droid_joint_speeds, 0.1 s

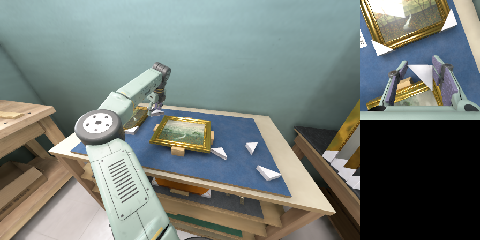R joints -67 110 87 68 93 96 -77, 763 397 116, 8 34 -94, 97 -23 0, 57. Torso joints 584. Base. Camera 238 31 481, 77 29 -57, 36 -93 0

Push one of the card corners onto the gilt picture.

[0.70, -0.13, 0.35, -0.89, 0.21, 0.16, -0.63, 0.53, 0.000, 0.000, 0.000, 0.00]
